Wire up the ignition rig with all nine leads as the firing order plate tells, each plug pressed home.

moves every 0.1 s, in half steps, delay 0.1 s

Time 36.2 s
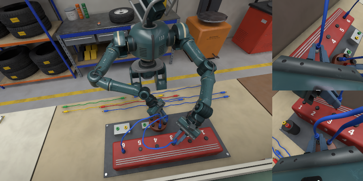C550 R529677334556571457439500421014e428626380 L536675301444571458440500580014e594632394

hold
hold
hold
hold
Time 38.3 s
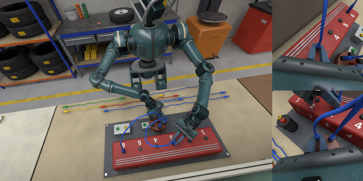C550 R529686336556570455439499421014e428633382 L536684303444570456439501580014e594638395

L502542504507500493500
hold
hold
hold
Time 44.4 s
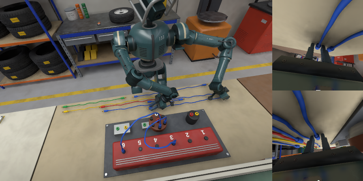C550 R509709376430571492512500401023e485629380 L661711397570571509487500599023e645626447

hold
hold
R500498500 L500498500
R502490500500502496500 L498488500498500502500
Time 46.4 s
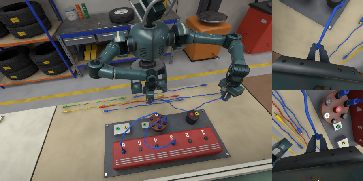C550 R506674367498599489486489402014e433606378 L619668359505599491462510592014e641614434

R493486455496508468500 L417494423487492532500e470504449
R492492451494510468500 L417494423485490532500e473504453
R492494447494510466500 L417494423485490532500
R490496445494508466500 L417494423485492532500
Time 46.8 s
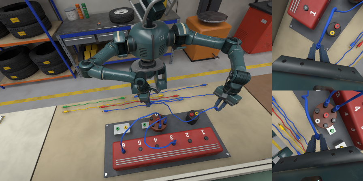C550 R504670357522597486477491403014e420610383 L601667341483597481454509588014e635615423

R490496445494508468500 L417492421485492532500
R492494447494508468500 L417494421486492534500
R494496446494508468500 L417496423485492532500
R500504450496508468500e483524514 L419506426487492530500
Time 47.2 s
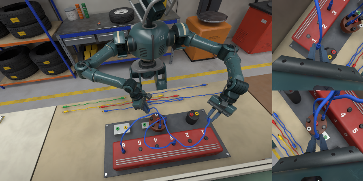C550 R503669347541589481470493405014e411616389 L584665326464589471447506584014e626620412

R511514453497508470500e493524507 L422518432489492525500
R528526461495506476500 L431536441490494521500
R537536472496504480500 L442546452492496517500
R534530482496504486500 L460538468495496511500
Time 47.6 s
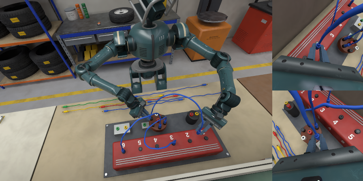C550 R505672335560576475463499407014e410622390 L565669309447575460441501580014e614627403

R523520491497504492500 L476526483496498504500
R510510497500502496500 L489512493
hold
hold
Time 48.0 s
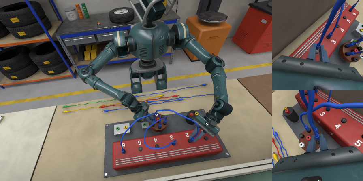C550 R510677332565570472461500408014e413626388 L559675304444571457439500579014e608631400

R500500502
hold
hold
hold
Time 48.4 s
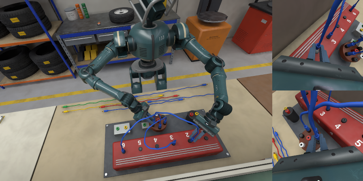C550 R510677332565570472461500408014e413626388 L559675304444571457439500579014e608631400

hold
hold
hold
hold
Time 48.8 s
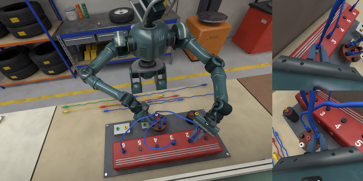C550 R510677332565570472461500408014e413626388 L559675304444571457439500580014e608631400

hold
hold
hold
R500504504 L502504504
R499510508 L503510508
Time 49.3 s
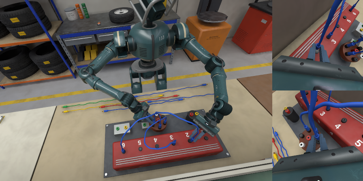C550 R510677332565570472461500408014e413626388 L559675304444571457439500580014e608631400

R497512508 L503512510500500502500
R497512508 L503510508
R499510506 L503508506
R498508502 L500506504
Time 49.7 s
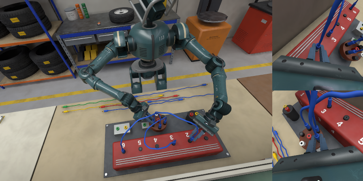C550 R510680334565570472461500408014e412627389 L560678306444571457439500579014e610633401

R498510500 L500510500
R500514500 L500514500
R500522500 L498520500
R500528500 L500526500
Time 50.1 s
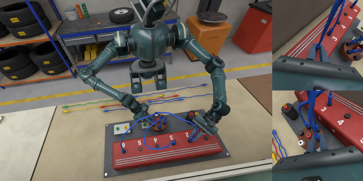C550 R510682334565570472461500408014e412628389 L560680306443570457439500579014e610634402

R500536502 L500536500504500498500
R498540504503498506500 L502542500506500495500
R498544504 L502544502505500493500
R498544504507500507500 L502544502
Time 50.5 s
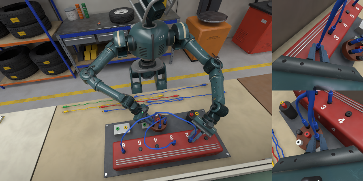C550 R510686334566569471461498408014e413630389 L560684306444570457439500579014e608636401

R498542504
L502542502507502493500
hold
hold
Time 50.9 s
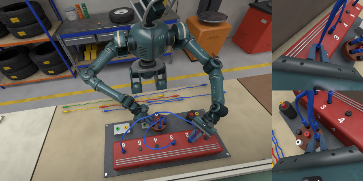C550 R510686334566569470461498408014e413631389 L560684306444570456439500579014e608636401

R500522502507498505500 L502522502506500497500
R500504502504498504510 L500506502504500500510
R500500502504500502509 L500502502502500500509
R500500502502500502500 L500496500
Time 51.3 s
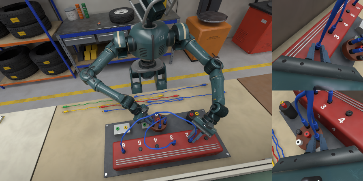C550 R510686334566570472461500408018e412631390 L560685306443570457439499579023e609636402

L500494500
R500498500 L502498500
R494494503 L506496503
R487488508 L513488509
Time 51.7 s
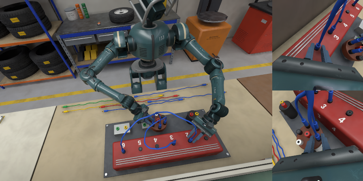C550 R510685334566570472461500408023e413630389 L560684306443570457439499579023e609636402

R471476513500500502500 L524476519502502498500
R456468517500498504500 L538468530503502494500
R440464525501496510500 L549466541505504489500
R431466530502496518500e461462530 L552470551506506483500
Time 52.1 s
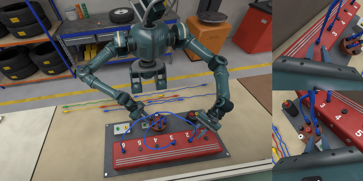C550 R502680338564572473462499408023e407627393 L566678311445573459440500580023e615633405

R427480532505494526500 L541482558509506477500
R425496534506492532500 L525498566511508471500
R428508536506490536500 L508512570513508468500
R432516536506490536500 L498520571515508468500e515472512
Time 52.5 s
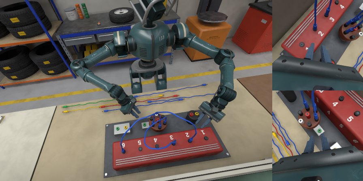C550 R488676344552582477466495406023e399620400 L574675323456583466444505583023e625626412

R434520536506490536500 L494522571515510468500e509470505
R434520536504490536500 L494522573512510466500
R434520536504490536500 L492524573512510466500
R434520536506492536500 L492522571515508468500
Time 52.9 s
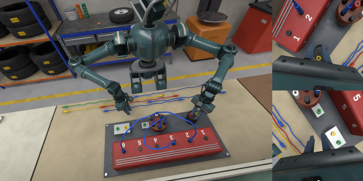C550 R471680353526595484477490403023e396617404 L572680341479595478453510588023e628620413

R436520535506492536500 L492522571515508468500
R435518533506490536500 L490524574514510466500
R436518535506490536500 L492522571512510466500
R434518536504492536500e493492507 L492520571513508468500
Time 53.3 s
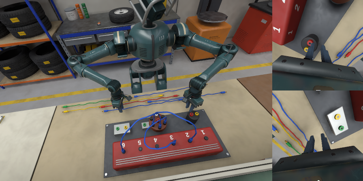C550 R456684361501599489486489402023e394616406 L570684357503599489462511592023e626618412

R434518536504492536500 L492522571515508468500
R436518535506490534500 L492522571514510466500
R436520535506490534500 L492522571514510466500
R436518535506492536500 L490520572513508468500
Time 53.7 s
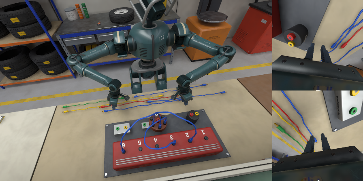C550 R443688368478597491495490401023e392616408 L569688371524597497470510595023e620617406

R436516535506492536500 L490522572513508468500
R436518535504490536500 L490522572515510468500e446510466
R436518535504490536500 L490522572515510468500e435500463
R436518535506490534500 L490520570513508468500e421488460
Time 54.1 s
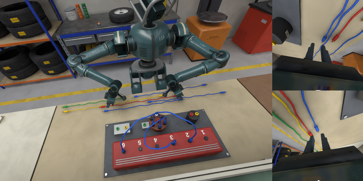C550 R427692377451587492506494400023e391618410 L566694389549587505480506598023e610620399

R439516533506492532500 L493518565513508468500e420490465
R449514528503494530500 L492516557511506473500e433510475
R464510520502494522500 L495512543508504481500e450516485
R477506513501496512500 L497508527505502489500e469506491
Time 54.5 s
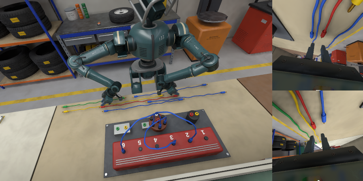C550 R415696383432573491512499401023e390620412 L564697403568573508487501599023e593619392

R489502507501500506500 L497504512504502496500e485500496
Le496498498
hold
hold
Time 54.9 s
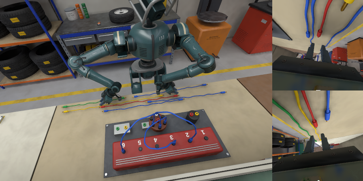C550 R413696384430570491513500401023e390621412 L564698405570571509488500599023e589620391

R500518500 L500516500500498500500
R500536500 L502536502
R500552500 L502552502
R500556500500502498500 L502556500500498500500
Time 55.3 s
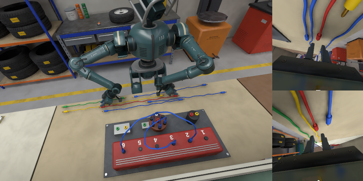C550 R413701384429570491513500401023e391622410 L564703405570571509487500599023e588622391

R500542502 L500540500
R500522500 L500522500
hold
R500508500
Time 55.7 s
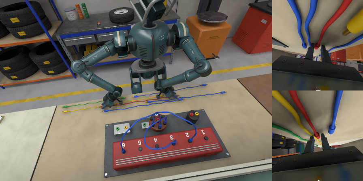C550 R412708384429570492512500401023e394626407 L564711405570570510486500599023e587628391

R500508500500500498477 L500502500500500500477
hold
L500502496
hold
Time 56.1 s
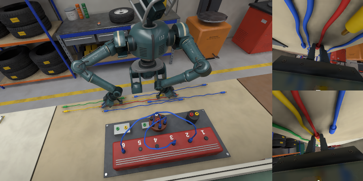C550 R412708385429570492511501401015e394626407 L564711406570570510486499599015e586629391

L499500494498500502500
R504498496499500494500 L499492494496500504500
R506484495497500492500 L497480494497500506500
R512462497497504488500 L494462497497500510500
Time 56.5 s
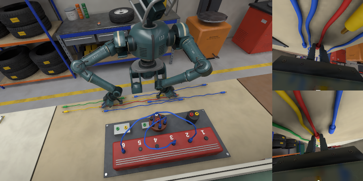C550 R413708385430571492511501401015e394625408 L564710405569571510486500599014e587628391

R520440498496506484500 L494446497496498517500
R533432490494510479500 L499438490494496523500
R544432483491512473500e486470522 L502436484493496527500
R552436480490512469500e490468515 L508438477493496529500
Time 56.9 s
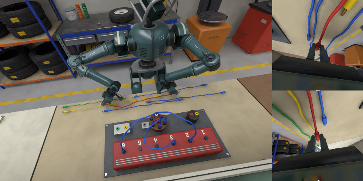C550 R417697383439579493507496400016e389620414 L563699404560580508484502599016e596619393

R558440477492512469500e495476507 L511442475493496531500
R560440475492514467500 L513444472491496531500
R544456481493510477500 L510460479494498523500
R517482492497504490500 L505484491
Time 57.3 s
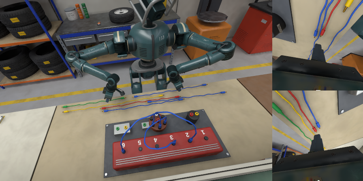C550 R430683379459591492495489401000e388615416 L565686398539592504481504598000e613608402

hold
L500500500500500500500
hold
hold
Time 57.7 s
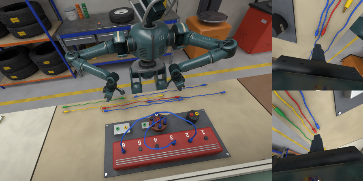C550 R432680378463593491493488401000e387614417 L566684397535594503480504598000e617606404

R494506501500498504523 L500506502502500496523
R486512504503496510500 L500512504503502490500
R475524507504492518500 L501520506504504481500
R465534510507488525500 L501528508505506475500
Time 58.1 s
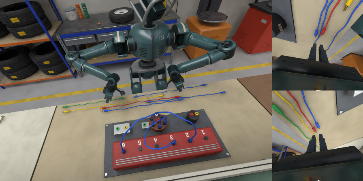C550 R430682378459591492496489401016e388615416 L566686398540592504482504598014e615607403

R455540511507486529500 L501536512507508471500
R453544511508484533500 L502540514506508467500
R455542511508486531500 L501538512507508469500
R461536510507488527500 L501532510507506473500
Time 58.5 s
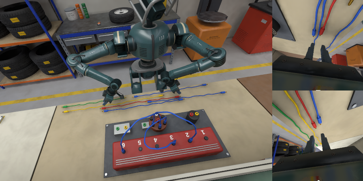C550 R420691381440579491508495400023e390618413 L566694400560580506488502599023e601613395

R473526507504490520500 L501522508504504479500
R482516504503494512500 L501514506503504488500
R492508503503498506500 L500508502
hold
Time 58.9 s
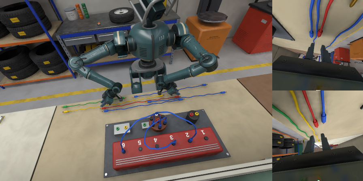C550 R415696382431571490515500401023e392621410 L567698402570571506491500600023e591619391

hold
hold
R487512495498500500497 L500516500
R475528493 L500534500500498498500
R471548493 L500548500
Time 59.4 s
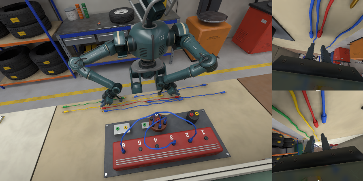C550 R414698381430570489515500401020e392621410 L567700402570571506492500600023e591620391

R475556495 L500554498
R486544498 L500542500
R498524500 L500522500
R514510500500500498500e508498485 L500510500
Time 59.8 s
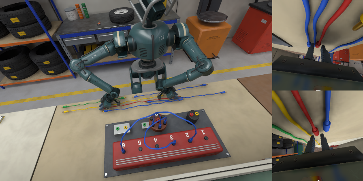C550 R408708380430570490514500401020e392624410 L567710402571570507491500600023e588627391

R526502501
R530500503 L500510500500500504500
R529500505
R516500502
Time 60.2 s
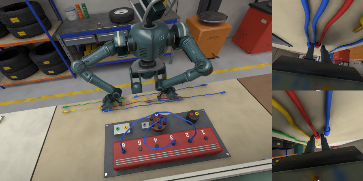C550 R413709381430571489514499401020e395625406 L567710402572569506491501600023e588627391

R504500500
hold
R500500498500500500480 L500510500500500504477
hold
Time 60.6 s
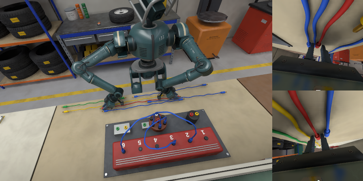C550 R415709381430571489514499401020e396626404 L567710402572570506491501600023e588627391

hold
hold
R502494500 L499506506
R504484500500502498500 L497496506503500508500
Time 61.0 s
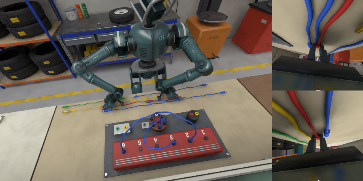C550 R415709381430571489514499401014e396626404 L567710401572570505491502600014e588627391

R508468499499504492500 L494478505501500512500
R516448498496506486500 L494456499498498516500
R526436495494508481500 L495442492496496521500
R537434490493510475500 L501436488495496525500
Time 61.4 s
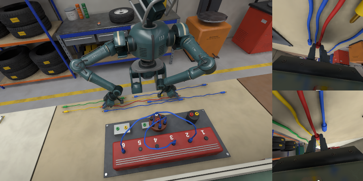C550 R417702381434575490512497401014e393622408 L566705402566575505490501600014e593622392

R547436485493512471500 L504438483493496529500
R554438480492514469500 L508442477493496531500
R558440477492514469500 L511444475493494531500
R560440477492514467500 L511444475491494531500
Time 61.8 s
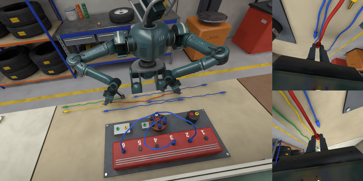C550 R427688378451587491502490401014e389617413 L566691398548588503486504599014e608611398

R560444477490514467500 L511444475491496531500
R562448477490514467500 L511444475494496533500e568472565
R570458474490512465500 L511448473494496533500
R577472469492512465500 L513454468491496531500
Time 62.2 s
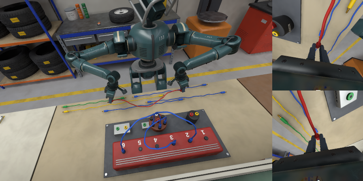C550 R440675373473596488488485402014e389613414 L569678392525597499481506598014e625603412

R583482467492514467500e517486472 L516462462491494531500
R587486466490514467500e523488467 L519472454494494533500
R589488464490512467500 L520482447494496533500
R589490466490512465500 L522490443491496531500
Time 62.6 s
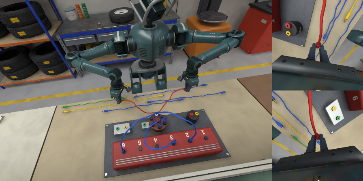C550 R458670366497599483474483405014e393611408 L572670383500600493476506597014e636604426

R589490466490514465500 L522494443491496531500
R589490466490514465500 L524492443492496533500
R589490464490512467500 L524490441492494533500
R589488464490512467500 L524492441494494533500
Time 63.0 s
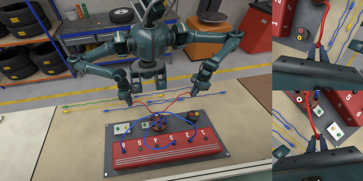C550 R478668358520595476460485410014e398612401 L578668371476596487471506596014e641608434

R589488466490514465500e533510468 L522492441493496531500
R589488466490514465500e533512468 L520492441491496531500
R587498464492512467500e535520468 L508500447491496531500e500510498
R582512463493510471500 L493516453493496531500e494520485
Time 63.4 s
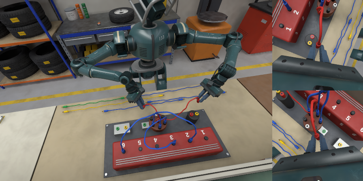C550 R498665351540585466448491415015e405615394 L583666358454587480466503594014e642612435

R572528462491510475500 L475528458493496527500
R562540461494508479500 L460542468494496523500
R547542467494506485500 L457538479496496517500
R530532477497504490500 L468530487497498510500
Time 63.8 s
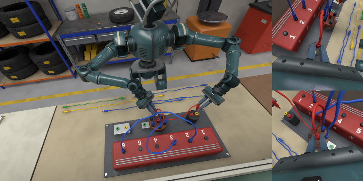C550 R515670342553574459441498420015e414623387 L578672348438575475463501593014e640618431

R515518488497502494500 L483516494497500506500
hold
R500502500 L498500500
hold
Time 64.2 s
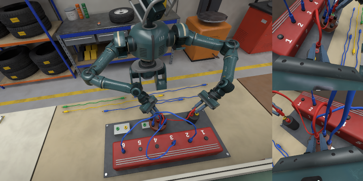C550 R519675339556570456439500421015e417627386 L574676347435571473462501592014e639621429

hold
hold
hold
hold
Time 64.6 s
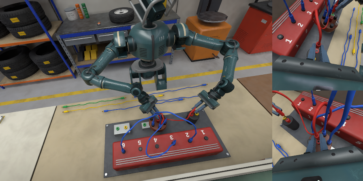C550 R519675339556570456439500421015e417627386 L574676347435571473462501592014e639621429

hold
R500506504 L502506504
R501512508498500498500 L505510508
R499514508498500496500 L505512509
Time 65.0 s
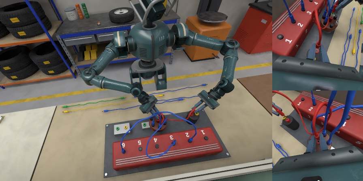C550 R519675339556570456439500421015e417628386 L574676347435571473462501593014e639621429

R499512506498500496500 L505512508500500498500
R498512504 L505512506
R500510502 L502510504
R500512502e502500500 L502512502
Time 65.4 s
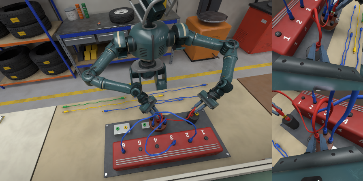C550 R519678341558568455439500421015e416631387 L575679349435571473462501593014e639622431

R500516502 L500514500
R500522500 L500520498
R500528500 L500528500
R498536502502498502500 L500538502504500498500
